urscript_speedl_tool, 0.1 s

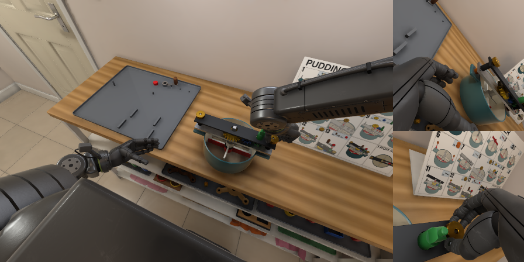R 229 429 284, 0 100 0, 93 0 37, 19, tips 13 23 104, 20 54 105, 4 55 105, -8 34 48, -18 34 43. L -139 463 260, 99 3 -12, -10 -36 -93, 81, tips 13 10 103, 18 -89 104, 3 -90 105, -11 -90 102, -24 -88 86. Base. Camera 588, 0 81 59, 100 0 0

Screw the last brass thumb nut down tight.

speedl(in_tool([0.000, 0.000, 0.000, 0.01, -0.01, 0.03]), a=5) # right
rq_move(242) # right
set_thumb([-0.009, -0.049, 0.030]) # right
set_index([0.000, 0.021, 0.010]) # right
set_middle([0.000, 0.021, 0.010]) # right
set_ring([0.000, 0.000, 0.000]) # right
set_little([0.000, 0.000, 0.000]) # right
speedl(in_tool([0.000, 0.000, 0.000, 0.00, 0.00, 0.00]), a=5) # left
rq_move(0) # left
set_thumb([0.000, 0.000, 0.000]) # left
set_index([0.000, 0.000, 0.000]) # left
set_middle([0.000, 0.000, 0.000]) # left
set_ring([0.000, 0.000, 0.000]) # left
set_little([0.000, 0.000, 0.000]) # left
set_base([0.000, 0.000, 0.00])
